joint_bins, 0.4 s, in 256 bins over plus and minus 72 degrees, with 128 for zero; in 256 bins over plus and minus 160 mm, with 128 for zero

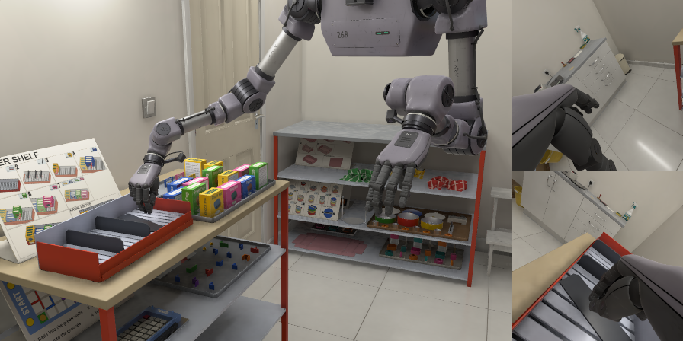R joints 6 36 65 73 -49 -57, 454 -497 85, 5 5 -100, 90 42 7, 0, tips 15 44 124, 21 55 125, 5 52 125, -12 42 60, -27 39 55. L joints -13 3 133 2 -82 2, 380 280 268, 0 0 -100, -100 0 0, 96, tips 15 12 123, 26 -105 124, 5 -106 125, -16 -106 122, -40 -102 103. Torso joints 737. Base. Camera 1187 748 558, -67 -70 -25, -72 69 -1

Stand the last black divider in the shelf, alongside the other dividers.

128 128 128 128 128 128 139 127 88 131 132 168 129 128 120 92 128 127 133 128 127 131 128 128 128 128 128 128 255 128 128 128 128 128 128 128 128 128 128 128 128 128 128 128 128 128 128 128
